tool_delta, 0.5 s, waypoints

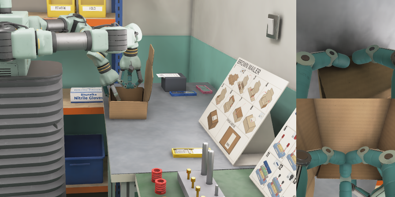R -71 442 1752, -1 99 11, -90 -6 42, 0, tips 0 -8 134, 7 4 134, -6 3 134. L -124 522 1839, 40 91 6, 70 -35 62, 16, tips 0 19 131, 4 0 131, -22 -14 131. Base. Camera 1288, 1 27 96, 100 -2 0

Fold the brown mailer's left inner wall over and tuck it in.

R437527517497497522500t500502498i494497496m505497497 L499500499500500500484t500488494i484506488m517510491 B500500500
